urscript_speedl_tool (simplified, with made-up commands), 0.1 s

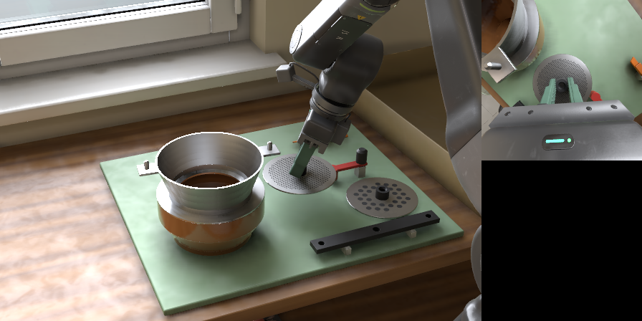R 94 699 1103, -34 93 9, 26 0 97, 23. Camera 1571, 0 53 85, 100 1 0

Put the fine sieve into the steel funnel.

speedl(in_tool([0.063, 0.010, -0.214, 0.07, 0.04, -0.13]), a=5)
rq_move(255)
